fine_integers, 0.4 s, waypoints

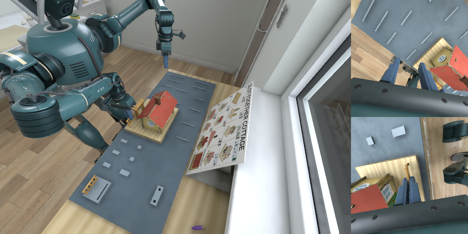R 341 -69 77, 24 0 -97, -97 0 -24, 3. L 404 223 231, 2 -1 -100, 47 -88 2, 42. Base. Camera 710 -463 679, -21 62 -76, 93 37 5
34128,-6949,7717,-20952,20883,-2601,299,40367,22267,23097,30367,7532,195,4173,0,0,0

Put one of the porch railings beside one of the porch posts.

34230,-6958,7275,-20956,20883,-2605,0,40340,22291,23081,30360,7539,187,4173,0,-4,-4
